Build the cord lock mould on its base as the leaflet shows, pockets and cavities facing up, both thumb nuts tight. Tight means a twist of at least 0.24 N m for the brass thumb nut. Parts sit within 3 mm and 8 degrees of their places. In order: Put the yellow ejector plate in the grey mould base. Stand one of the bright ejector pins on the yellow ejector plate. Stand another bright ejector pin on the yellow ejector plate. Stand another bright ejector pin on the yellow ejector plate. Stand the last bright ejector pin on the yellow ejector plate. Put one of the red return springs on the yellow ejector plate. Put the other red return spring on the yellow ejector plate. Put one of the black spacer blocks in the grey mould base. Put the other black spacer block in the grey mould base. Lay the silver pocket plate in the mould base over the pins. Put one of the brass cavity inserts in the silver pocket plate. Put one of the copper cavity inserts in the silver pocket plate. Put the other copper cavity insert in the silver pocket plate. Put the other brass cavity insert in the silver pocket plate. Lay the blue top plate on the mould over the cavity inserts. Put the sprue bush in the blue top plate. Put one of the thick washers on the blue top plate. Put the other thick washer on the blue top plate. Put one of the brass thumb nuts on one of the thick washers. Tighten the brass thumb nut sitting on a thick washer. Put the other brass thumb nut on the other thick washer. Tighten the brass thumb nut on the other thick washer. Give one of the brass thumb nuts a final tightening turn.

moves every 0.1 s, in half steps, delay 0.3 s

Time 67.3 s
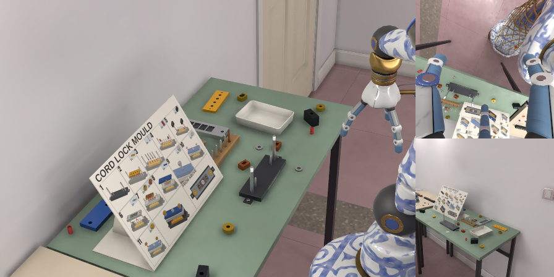C536 R593739573500600500445500417142t500418647i571541647m429541647e608655497

hold
R500494500
R500480500e500482500
R500464500e500464500
R500454500e500456500
R500452500e501458498
R500452500e501458498
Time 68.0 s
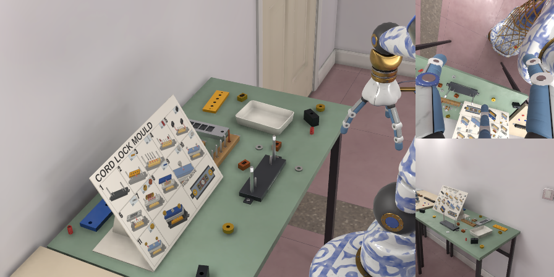C536 R593735573500600500445500417142t500418647i571541647m429541647e608654496

R500462500e499458502
R500478500e498464503
hold
R500500500
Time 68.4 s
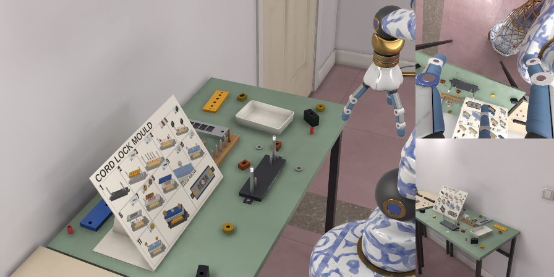C536 R593725573500600500445500417142t500418647i571541647m429541647e608645496

hold
hold
hold
B501498500
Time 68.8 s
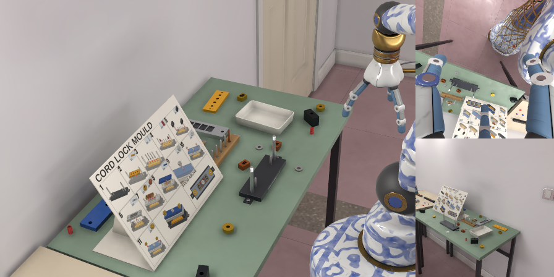C536 R593724573500600500445500417142t500418647i571541647m429541647e608640497

B505493501
B511485503
B517477504
B522470505
B526465506
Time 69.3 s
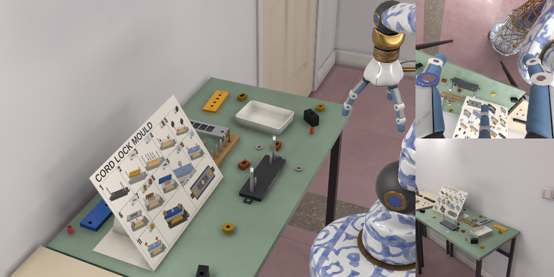C536 R593724577500600500445500417142t500418647i571541647m429541647e608640500

B531458507
B535454507
B538450508
B539447509
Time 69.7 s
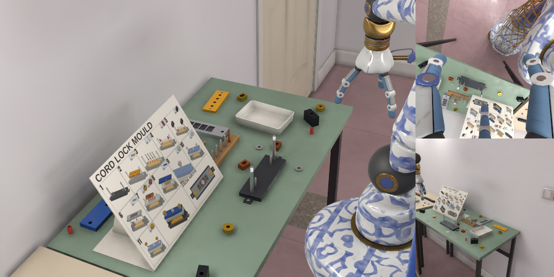C536 R591724592500600500446500416142t500418647i571541647m429541647e607640513

B541445509
B542443509
B542444509
B541445510
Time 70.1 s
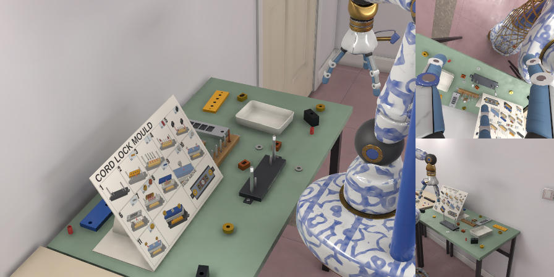C536 R586724623500600500449500414142t500418647i571541647m429541647e604640547

B539448509
B537450508
B534454507
B531458507
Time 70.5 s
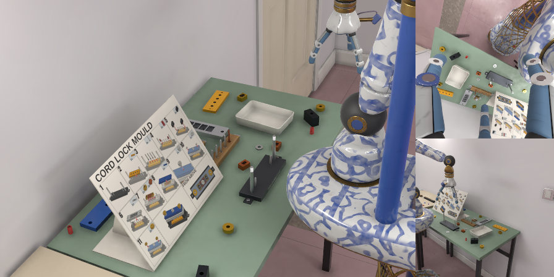C536 R580724652500600500451500413142t500418647i571541647m429541647e601640577

B526465506
B521471505
B516478504
B511486503
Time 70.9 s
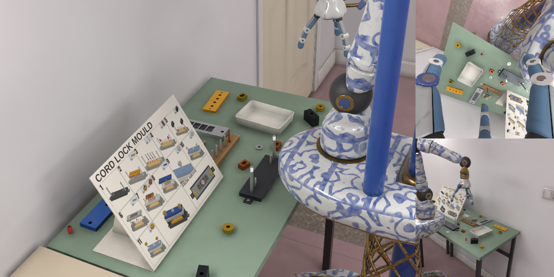C536 R575724674500600499453500412142t500418647i571541647m429541647e597640599

B506493501
hold
hold
hold
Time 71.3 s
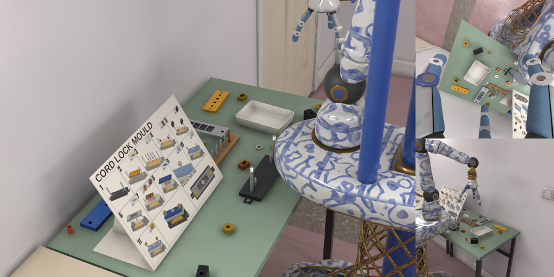C536 R573724683500600499454500411142t500418647i571541647m429541647e596640608

hold
hold
hold
R495498503500506500500t500504500i497498500m503498500
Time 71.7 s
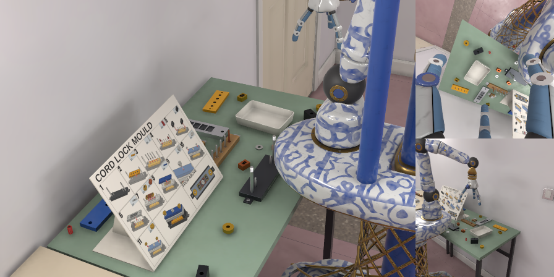C536 R573724682500600500453500411142t500418647i571541647m429541647e596640607

R485500509500514500500t500509500i492495500m508495500
R469514516500522500500t500512500i490494500m510494500
R453530527500526500500t500510500i491495500m509495500
R435546538500532500500t500507500i491495500m509495500
R421558545502536501500t500506500i491495500m509495500
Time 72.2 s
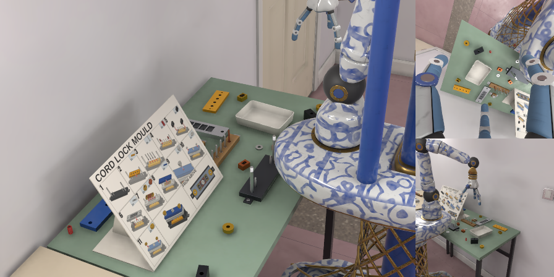C536 R572724683500600500449500414139t500422647i567539647m433539647e594640608

R416566548502538501500t500505500i491495500m509495500
R416570548502540501500t500506500i491495500m509495500
R415572550502540501500t500507500i491495500m509495500
R412572550502540501500t500508500i497498500m503498500
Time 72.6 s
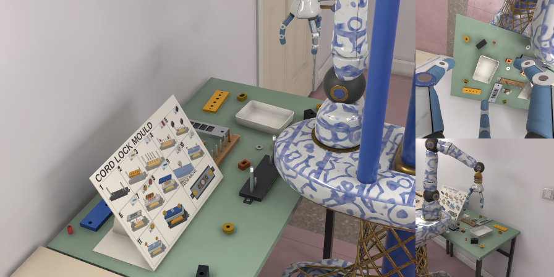C536 R559733690500600499431500428113t500434647i555532647m445532647e575639618

R413572549502540501500t500508500i496498500m504498500
R413574549503540502500t500501500i499500500m501500500
R414572547503540502500t500506500i485491498m515491498
R414572547500540503500t500499500i499499500m501499500e423572546
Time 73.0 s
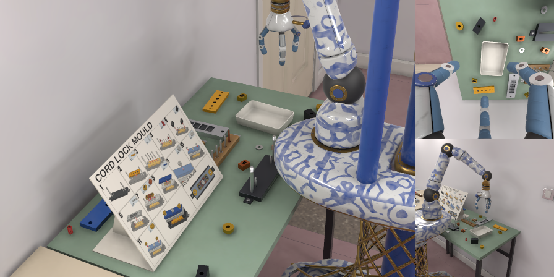C536 R539750702501600499411500454092t500444647i546526647m454526647e543649633

R416572548500540503500t500503500e427578544
R415572550503540502500t500502499
R416572548503542502500m497502500
R414572547502544501500
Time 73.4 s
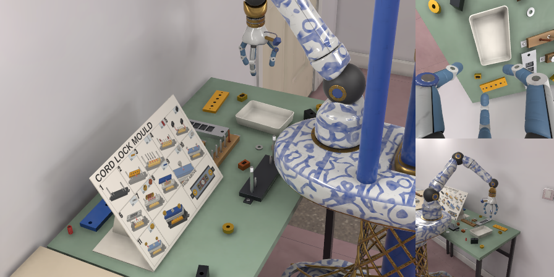C536 R524764711501600499402501479077t500448647i538522646m462522646e530660641

R416570546502542501500
R423566543503540502500
R432558538502536504500
R442548531500528503500e487576526
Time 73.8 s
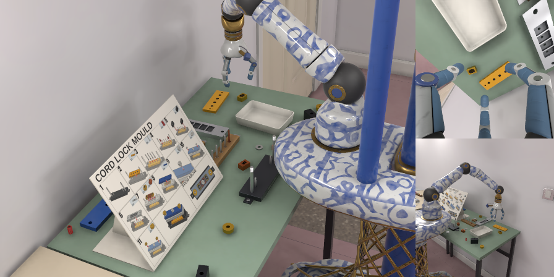C536 R504781723501600499401502514084t500450646i543525647m456525647e516684653

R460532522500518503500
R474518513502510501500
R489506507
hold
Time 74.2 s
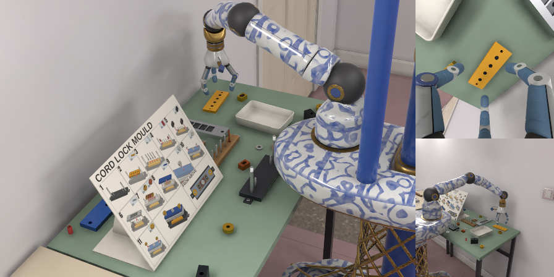C536 R492792730501600499406501535085t500450646i544525647m456525647e513698658

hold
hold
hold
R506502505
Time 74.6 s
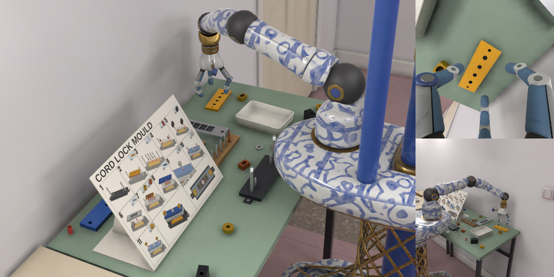C536 R488794732501600500408501539085t500450646i544525647m456525647e512702660

R511506511
R513512513
R511518511
R510526510
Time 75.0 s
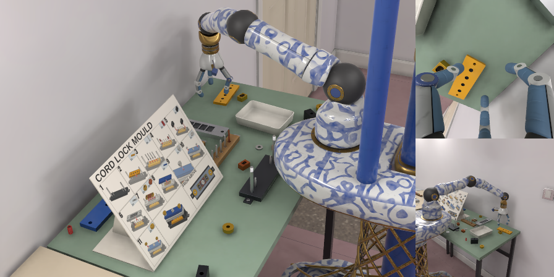C536 R489795733500600500408500539085t500450646i544525647m456525647e513703661

R508534506500502500500
R503536502
R500532500
R500522500
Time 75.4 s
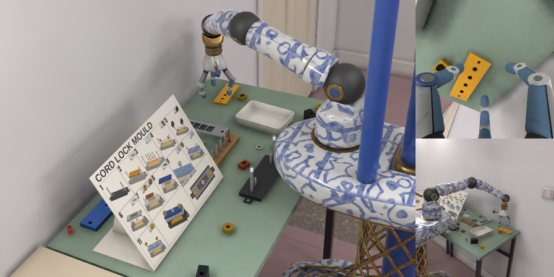C536 R491798735501600500408501539085t500450646i544525647m456525647e514705663

R500512500
Rt500502501
hold
hold
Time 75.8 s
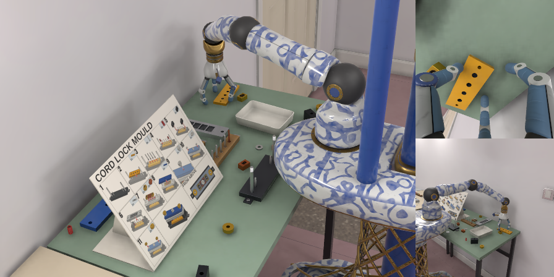C536 R492805735501600500408501540086t500448646i544525647m456525647e514709664

Ri500501500
Rt500501500
Rt500501500
R500504500500500500500
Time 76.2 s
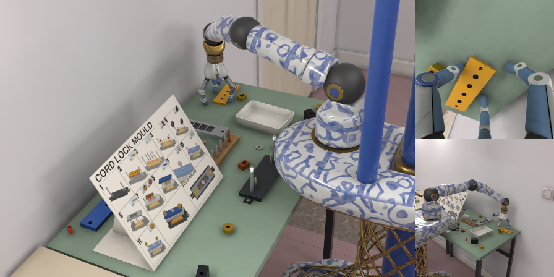C536 R492805735500600500408500540085t500449647i544525647m456525647e514709664

hold
R500502500t500500499m500501500
R500494500
R502484501i500502500
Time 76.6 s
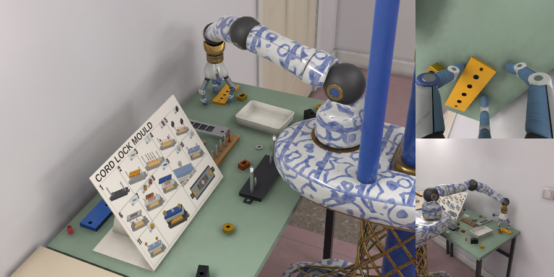C536 R492805735500600500408500540084t500450647i544525647m456525647e514709664

R507466508i500501500
R514452518500502500500i500499500
R522454530500504500500t500500501i500499500
R526462535500506500500
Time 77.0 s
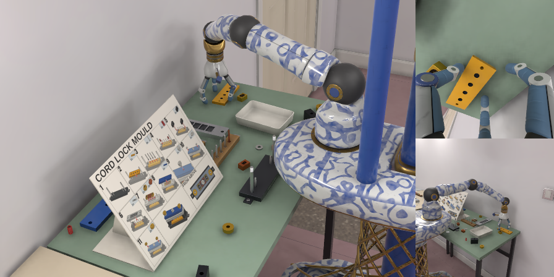C536 R492802736500600500408500540085t500450646i543526647m457525647e515707664

R522474527
R515484517500502500500
R507492508
hold
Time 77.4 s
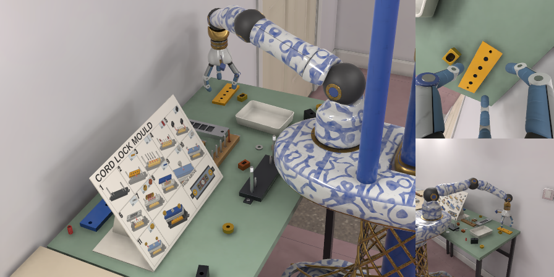C536 R497794742500600500410500543085t500450647i544525647m457525647e519705668

R500500500
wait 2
R500510500500502500500e494512498
R500522500
R498534499
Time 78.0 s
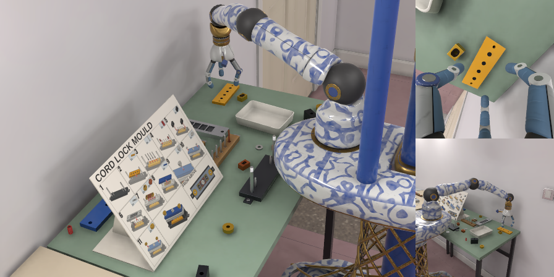C536 R498793743500600500410500543085t500450647i544525647m457525647e520705668

R498542499
R499544502
R500540500
R500526500
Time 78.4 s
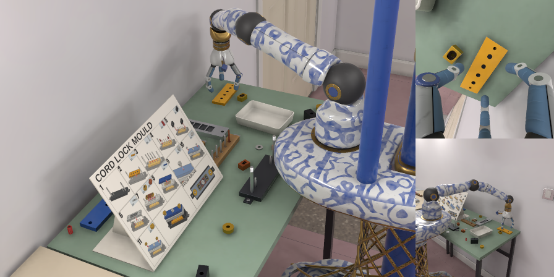C536 R497799743500600500410500544085t500450647i544525647m457525647e519710669

R500514500
R500506500
hold
hold
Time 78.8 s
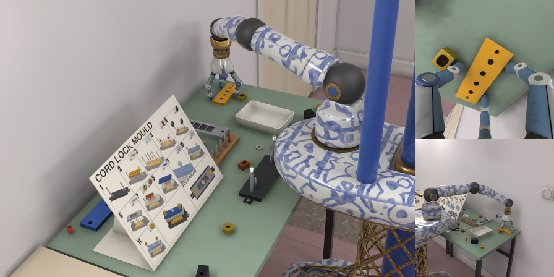C536 R497805743500600500410500544085t500450647i544525647m457525647e519713670

hold
Rt500500499
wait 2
Rt500505500i495498500m505497500
Rt500511500i490495500m510494500
Rt500512500i489494500
Rt500512500i489494500m510494500
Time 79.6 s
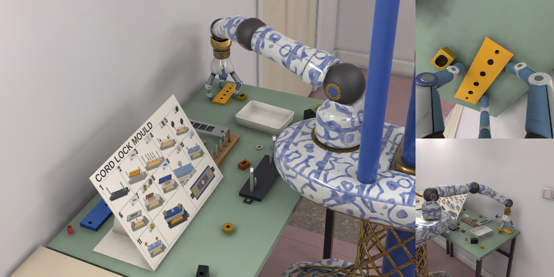C536 R497805743500600500410500544084t500450646i544525647m457525647e519713670

Rt500499500i490494500m510494500
Ri490494500m499500500
Ri490493500
Rt500501500i499498500m501499500
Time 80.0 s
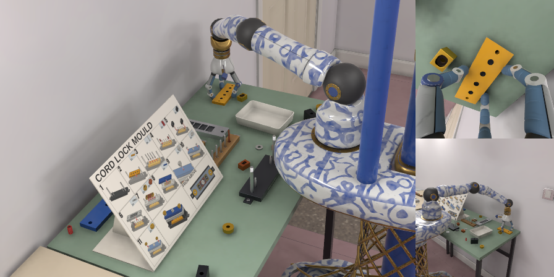C536 R497805743500600500410499544067t500459647i536522647m464522647e519713670

Rt500516497i485490495m519489495
Rt500530491i471482485m535480485
Rt500538485i461476475m541475476
Rt500538484i471476479m528476481
